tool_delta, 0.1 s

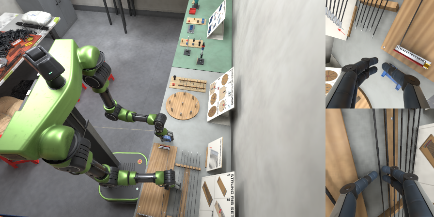R 48 1348 249, 49 87 -10, 85 -50 -18, 9, tips 0 -13 146, 12 13 147, -12 13 147. L 10 1281 576, 54 84 -10, -84 52 -18, 8, tips 0 13 145, 12 -12 146, -12 -12 146. Base. Camera 2178, -3 83 55, 100 3 0

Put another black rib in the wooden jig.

R500500500500500500491t500505500i500495500m500495500 L500500500500500500501t500501501i500500500m500500500 B500500500
